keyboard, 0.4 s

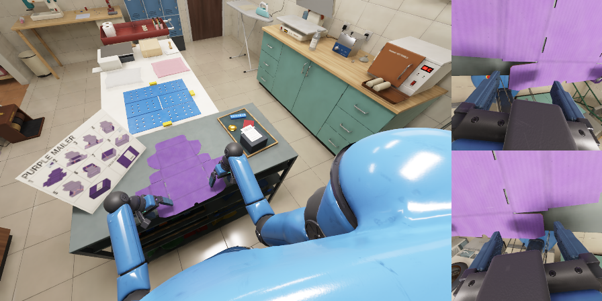R -28 771 383, -27 95 -14, 85 31 43, 94. L -294 774 246, 37 91 19, 81 -41 41, 94. Base. Camera 817, 0 80 60, 100 0 0

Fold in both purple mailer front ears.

R> a14 f17 s8 i1 l2 L> d14 f8 w7
